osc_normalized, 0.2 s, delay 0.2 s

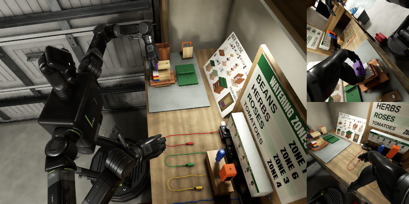R 366 -164 257, -19 46 -87, 92 39 0, 96, tips 15 -12 123, 21 106 124, 4 106 125, -13 107 122, -28 104 102. L 343 391 153, 18 1 -98, -14 99 -1, 50, tips 14 -14 124, 24 -79 126, 6 -79 125, -10 -43 56, -22 -42 51. Base. Camera 486 -492 1015, -12 57 -81, 99 7 -9

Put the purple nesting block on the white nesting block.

[0.000, 0.000, 0.000, 0.000, 0.000, 0.000, -1.00, 0.000, 0.000, 0.000, 0.000, 0.000, 0.000, 0.000, 0.000, 0.000, 0.000, 0.000, 0.000, 0.000, 0.000, 0.000, 0.000, 0.000, 0.000, 0.000, 0.000, 0.000, 0.27, 0.000, 0.000, 0.000, 0.000, 0.000, 0.000, 0.000, 0.000, 0.000, 0.000, 0.000, 0.000, 0.000, 0.000, 0.000, 0.000, 0.000, 0.000]
